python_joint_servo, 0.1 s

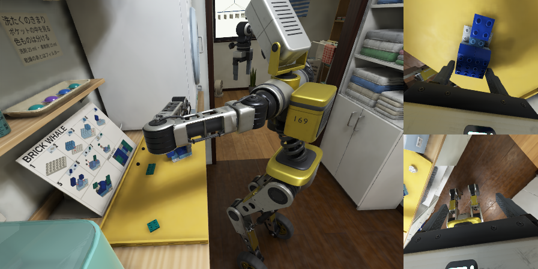R joints 132 43 -94 117 -52 98 -105, 311 -142 290, 0 0 -100, 0 -100 0, 110. L joints 92 69 -98 125 -93 85 -52, 351 268 56, -1 0 -100, 95 -30 -1, 71. Torso joints 390. Base. Camera -214 734 571, 59 -61 -53, -74 -67 -6
right.servo_j([2.298, 0.755, -1.639, 2.037, -0.903, 1.713, -1.829])
right.gripper.move(0.110)
left.servo_j([1.599, 1.203, -1.712, 2.178, -1.626, 1.477, -0.903])
left.gripper.move(0.071)
torso.move(0.390)
base.move(0.000, 0.000, 0.000)

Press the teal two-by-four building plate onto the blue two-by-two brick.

right.servo_j([2.296, 0.756, -1.640, 2.038, -0.904, 1.712, -1.829])
left.servo_j([1.601, 1.204, -1.709, 2.177, -1.621, 1.481, -0.905])
left.gripper.move(0.077)
base.move(0.000, 0.000, 0.001)
